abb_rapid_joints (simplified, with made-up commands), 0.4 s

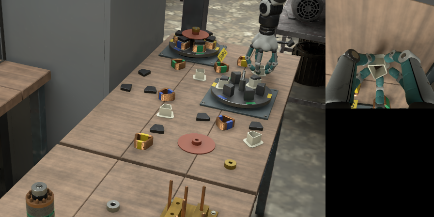R joints 41 45 112 0 23 -88, 417 -307 886, 0 0 -100, 69 73 0, 43, tips 0 -30 146, 28 -9 146, 17 24 146, -17 24 146, -28 -9 146. Torso joints 804. Base. Camera 219 1644 1707, 26 -84 -47, -94 -32 6
MoveAbsJ [40.8,44.7,112.4,0.1,22.8,-87.6], v10, fine, tool0;
g_MoveTo 43.1;
Set_thumb [0.0,-29.8,145.9];
Set_index [28.1,-9.1,145.6];
Set_middle [17.5,24.0,145.8];
Set_ring [-17.0,23.7,145.7];
Set_little [-28.3,-9.2,145.6];
Set_torso [804.5];
Set_base [0.0,0.0,0.0];

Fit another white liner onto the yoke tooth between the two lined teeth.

g_MoveTo 37.2;
Set_thumb [0.0,-27.5,146.9];
Set_index [24.9,-7.8,146.7];
Set_middle [15.0,21.2,146.9];
Set_ring [-15.4,21.8,146.8];
Set_little [-25.1,-8.1,146.7];
